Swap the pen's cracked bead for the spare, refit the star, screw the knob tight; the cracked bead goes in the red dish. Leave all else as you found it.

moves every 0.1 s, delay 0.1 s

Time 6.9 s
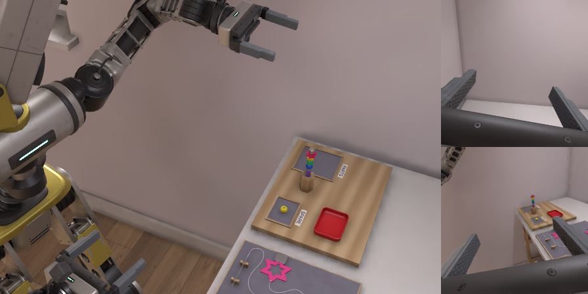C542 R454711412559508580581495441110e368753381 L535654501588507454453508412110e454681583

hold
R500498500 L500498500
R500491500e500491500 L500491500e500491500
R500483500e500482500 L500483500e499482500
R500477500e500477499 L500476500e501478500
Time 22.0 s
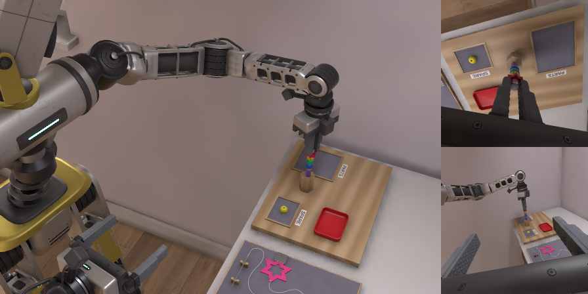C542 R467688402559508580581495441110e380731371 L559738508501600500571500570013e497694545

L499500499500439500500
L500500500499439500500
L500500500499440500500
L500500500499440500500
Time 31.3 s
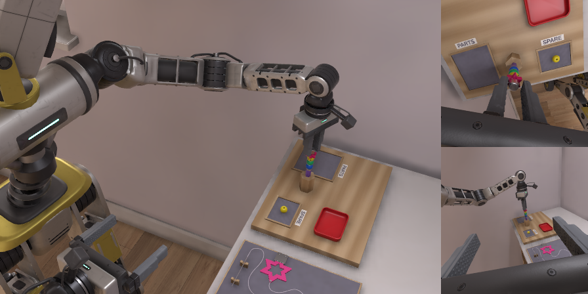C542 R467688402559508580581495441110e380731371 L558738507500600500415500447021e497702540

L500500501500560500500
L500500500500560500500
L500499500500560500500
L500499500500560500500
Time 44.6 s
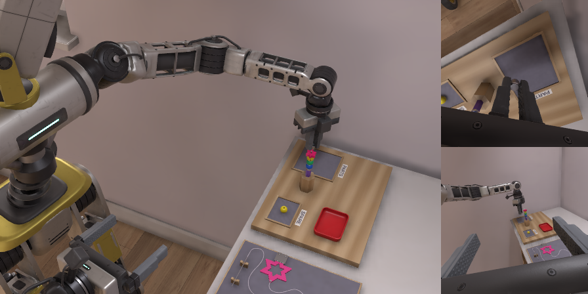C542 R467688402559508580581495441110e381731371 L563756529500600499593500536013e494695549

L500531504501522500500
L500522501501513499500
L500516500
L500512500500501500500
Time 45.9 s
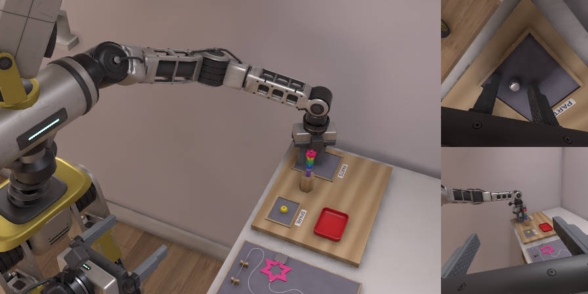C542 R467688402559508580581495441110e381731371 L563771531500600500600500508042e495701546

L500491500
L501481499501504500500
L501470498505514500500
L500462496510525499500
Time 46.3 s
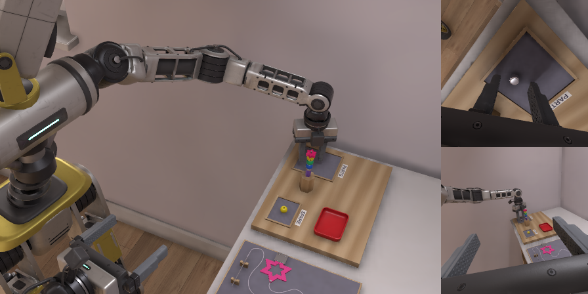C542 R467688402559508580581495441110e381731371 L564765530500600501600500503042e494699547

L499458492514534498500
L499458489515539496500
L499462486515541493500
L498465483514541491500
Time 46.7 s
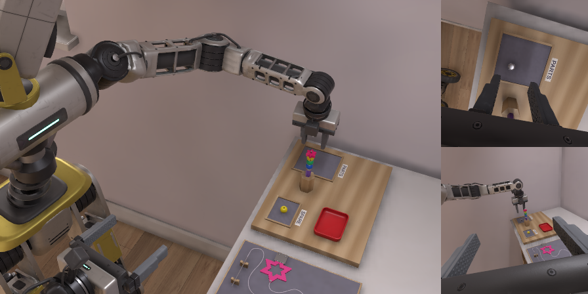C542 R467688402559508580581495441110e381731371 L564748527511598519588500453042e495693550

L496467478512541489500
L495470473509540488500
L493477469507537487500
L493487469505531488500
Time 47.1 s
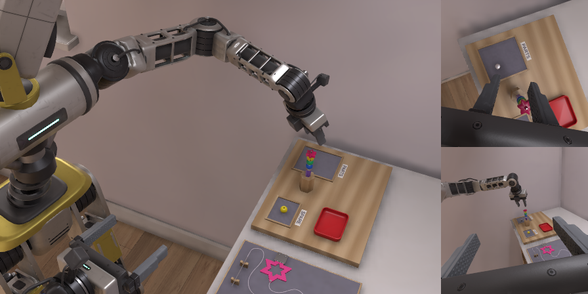C542 R467688402559508580581495441110e381731371 L562734517540589521546500411042e491685557

L494503477503523491500
L497514486501515495500
L499518494500507498500
L500516498
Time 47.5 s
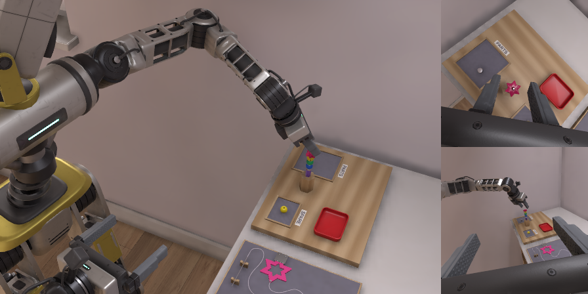C542 R467688402559508580581495441110e381731371 L560736508555583510517500401042e488682561

L500511499
L499507500
hold
hold
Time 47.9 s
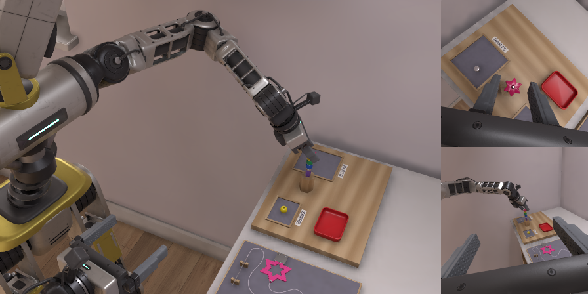C542 R467688402559508580581495441110e381731371 L560740508555583509517500401042e488683561

hold
L501500500500500500478
hold
hold
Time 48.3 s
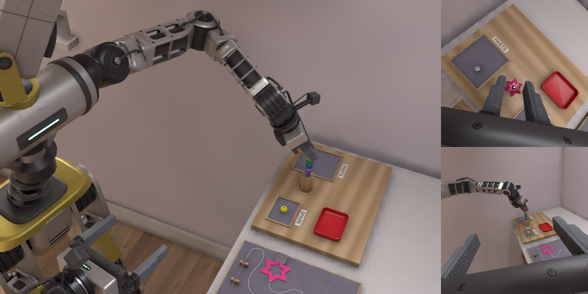C542 R467688402559508580581495441110e381731371 L560740508555583509517500401023e488683561

hold
L500496500
L500487500500500500496
L503479504500501500500
L509478514500503500500
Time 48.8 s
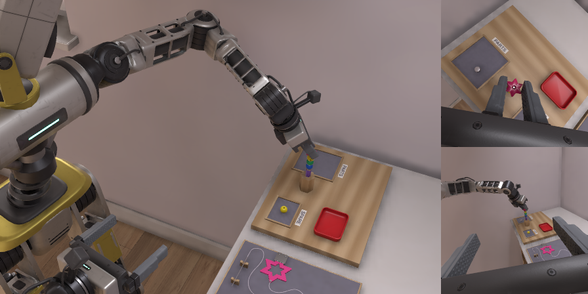C542 R467688402559508580581495441110e381731371 L560738508555583509517500401023e488682561

L518487526500506500500
L525507537500510500500
L527528539500513500500
L523544533500514499500
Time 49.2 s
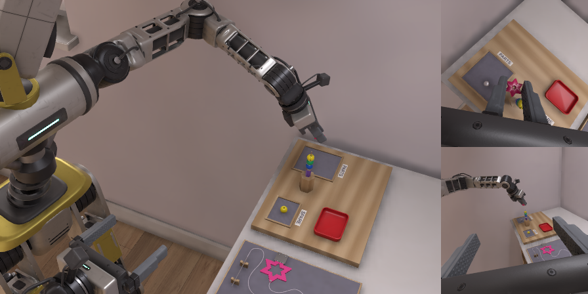C542 R466688402559508580581495441110e381731371 L567734518555583504508500400023e485676564

L516554524500514499500
L509558515500513500500
L505554508500510500500
L502542503500507500500
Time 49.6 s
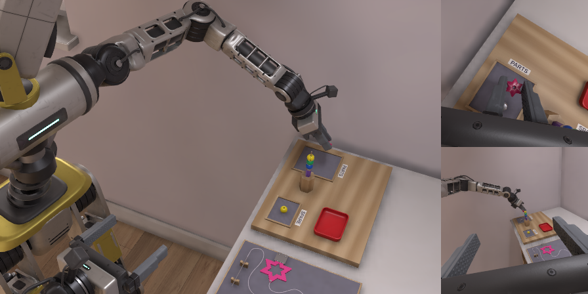C542 R467688402559508580581495441110e381731371 L574754529555583493488500401023e485680564

L500530501
L499520500500501500500
L499514500
hold
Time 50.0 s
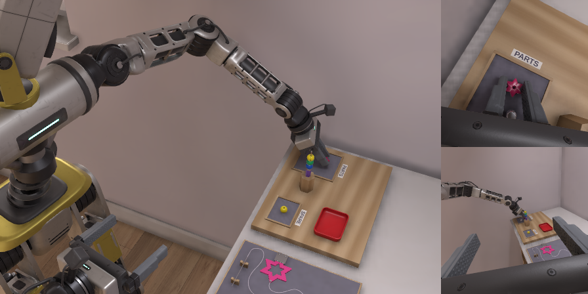C542 R467688402559508580581495441110e381731371 L575769530555583489481500402023e487687561

L500502500
hold
hold
L500501500500500500519
hold
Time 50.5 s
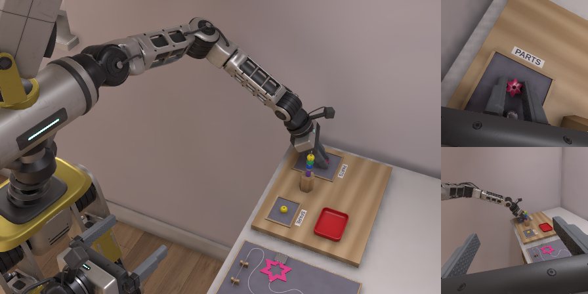C542 R467688402559508580581495441110e381731371 L575770530555583489481500402023e487688560

hold
hold
L500497500
L500491500
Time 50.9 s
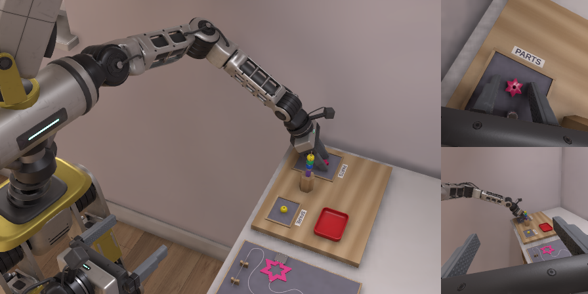C542 R467688402559508580581495441110e381731371 L575770530555583489481500402042e487689560

L500481499
L499467497500498500500
L496456494500496500500
L493449488500495500500
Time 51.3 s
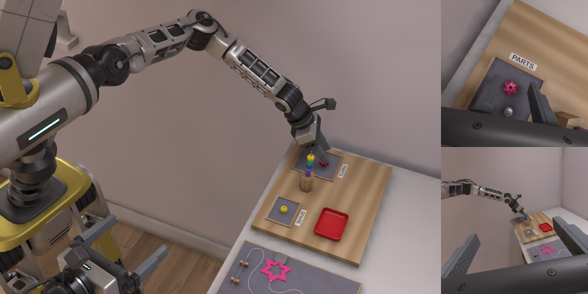C542 R467688402559508580581495441110e381731371 L574760529555583490483500401042e486684562

L488449482500494500500
L484452476500493500500
L480459470500493500500
L478469466500494500500
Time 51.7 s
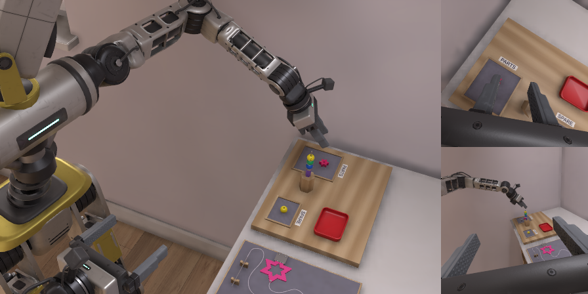C542 R467688402559508580581495441110e381731371 L568739520556583496493500400042e483673565

L478483467500495501500
L484502475500497501500
L491516485500498500500
L496524494
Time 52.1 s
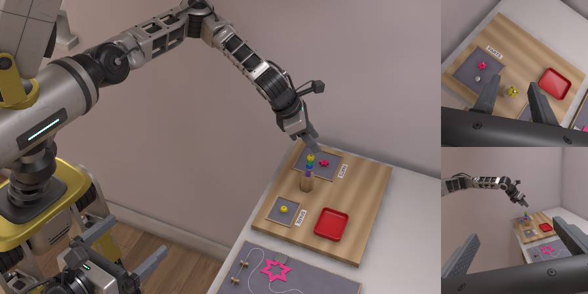C542 R467688402559508580581495441110e381731371 L561734508556583500499500400042e485676564

L499523498
L500519501
L500512500
L500505500
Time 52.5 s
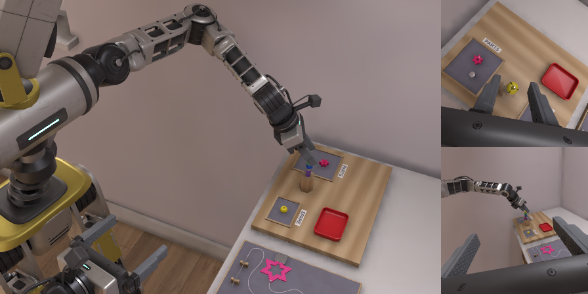C542 R467688402559508580581495441110e381731371 L560743507556583500500500400042e486680563

hold
hold
L500500500500500500473
hold
hold
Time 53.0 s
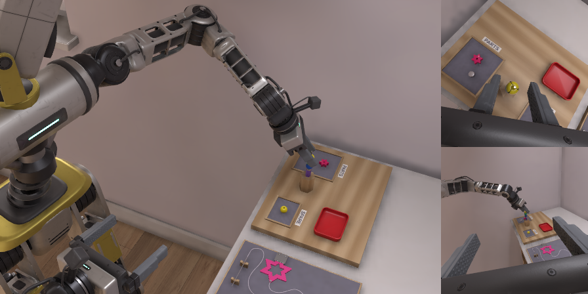C542 R467688402559508580581495441110e381731371 L560744507556583500500500400040e486680563

hold
L500498500
L500491500
L500484500
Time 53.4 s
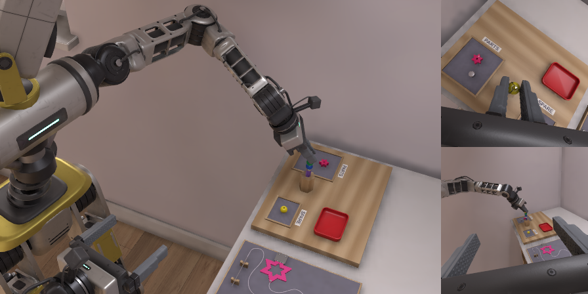C542 R467688402559508580581495441110e381731371 L560743507556583500500500400018e486680563

L500478500
L501479496
L505486486500501500500
L510499472500503500500e515523482
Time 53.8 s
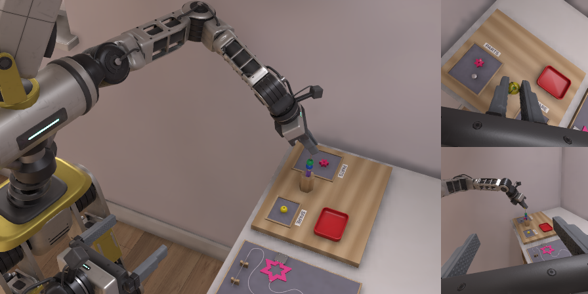C542 R467688402559508580581495441110e381731371 L560734506556583500499500400018e486678563

L515515459500505499500e521533471
L518528450500506499500
L518537449500507499500
L515539455500506498500
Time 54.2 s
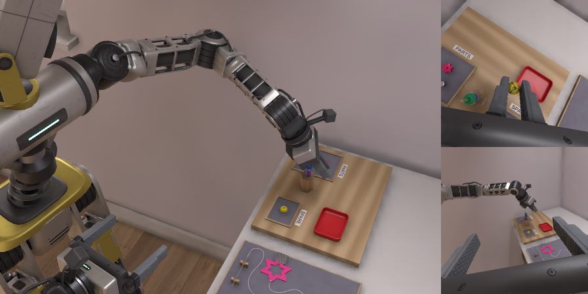C542 R467688402559508580581495441110e381731371 L567742488556583495492500400018e494691552

L511536466500505498500
L507530478500504499500
L504522490
L501514497
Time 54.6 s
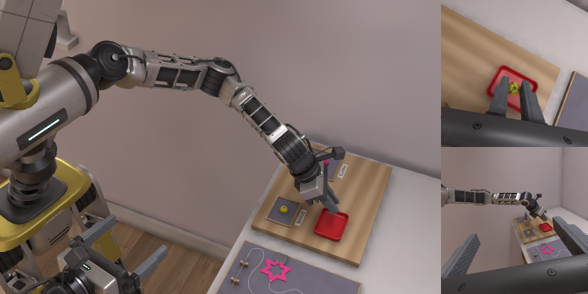C542 R467688402559508580581495441110e381731371 L572756475557582492485500401018e498703538

hold
L500501500
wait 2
L500506500
L500513499
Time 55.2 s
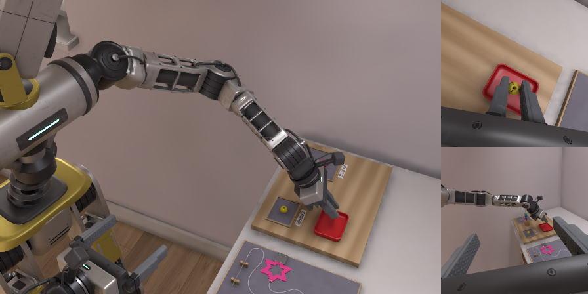C542 R467688402559508580581495441110e381731371 L572759475557582492485500401018e498704537

L500519499
L500520499
L500518500
L500513500
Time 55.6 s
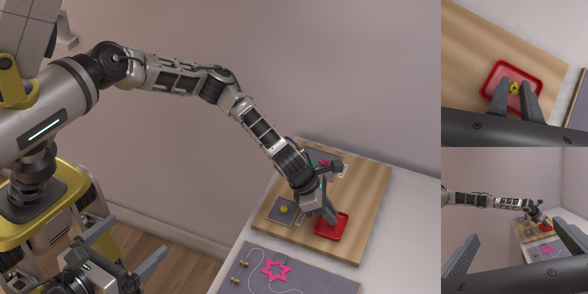C542 R467688402559508580581495441110e381731371 L572766474557582492485500401018e497707535

L500507500
hold
hold
L500500500500500500518
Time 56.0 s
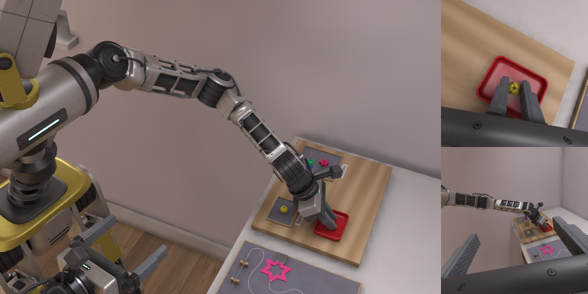C542 R467688402559508580581495441110e381731371 L572769474557581491485500401018e497708534

hold
hold
L500500500
L500496500
L500489500
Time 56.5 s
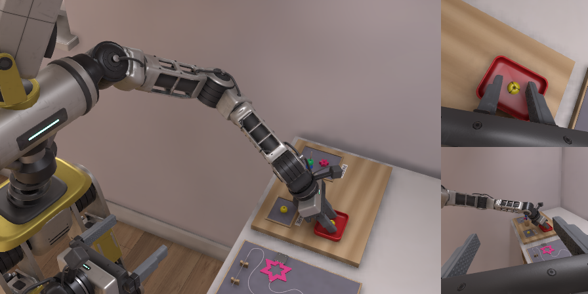C542 R467688402559508580581495441110e381731371 L572769474557581491485500401036e497708534

L493481503
L480476508500501501500
L465479516500502502500
L451487521500503502500
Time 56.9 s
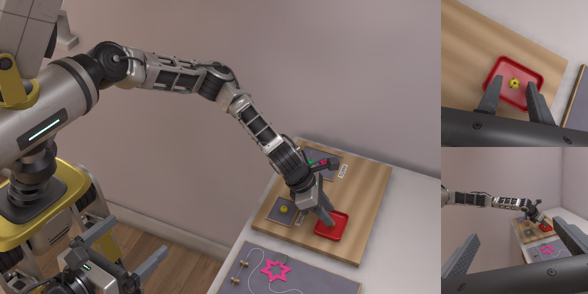C542 R467689402559508580581495441110e381731371 L568762476557582491485500401036e496705539

L449496522500503502500
L457502519500502502500
L469506513500501502500
L481508507
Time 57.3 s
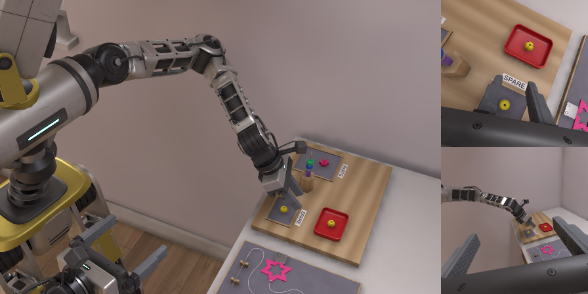C542 R466688402559508580581495441110e381731371 L548759484555583489481500402036e490695554

L491506503
hold
L500501501
hold
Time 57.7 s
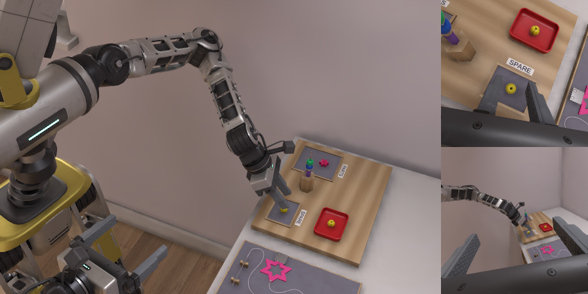C542 R467688402559508580581495441110e381731371 L543761486554583489481500402036e489693557

hold
L500500500
L500501500
L500506500
L500511500
L500516500
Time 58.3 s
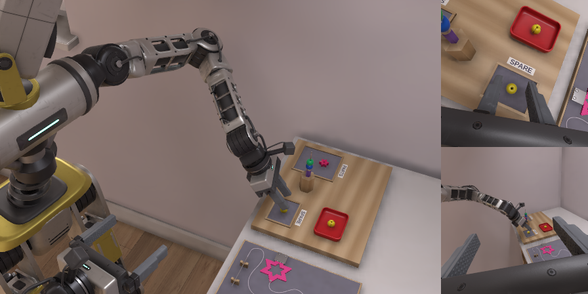C542 R467688402559508580581495441110e381731371 L543763486554584489481500402036e489694557

L500518499
L500515500
L500510500
L500505500
